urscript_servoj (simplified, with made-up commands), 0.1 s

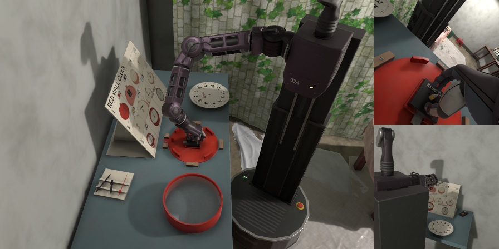R joints 73 65 -116 79 130 -65 -127, 345 -329 33, 0 -1 -100, -50 86 -1, 32, tips 13 17 104, 20 62 104, 5 62 104, -8 34 55, -18 33 50. Torso joints 827. Base. Camera 1151 167 1092, -58 -39 -72, -56 83 1
servoj([1.2668, 1.1364, -2.0174, 1.3847, 2.2611, -1.1312, -2.2154])
rq_move(153)
set_thumb([0.013, 0.017, 0.104])
set_index([0.020, 0.062, 0.104])
set_middle([0.005, 0.062, 0.104])
set_ring([-0.008, 0.034, 0.055])
set_little([-0.018, 0.033, 0.050])
set_torso([0.827])
set_base([0.000, 0.000, 0.0000])

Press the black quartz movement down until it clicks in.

servoj([1.2455, 1.1249, -2.0167, 1.3638, 2.2700, -1.1226, -2.2339])
rq_move(100)
set_thumb([0.013, 0.009, 0.105])
set_index([0.019, 0.071, 0.106])
set_middle([0.005, 0.070, 0.106])
set_torso([0.826])
set_base([0.000, 0.000, -0.0001])
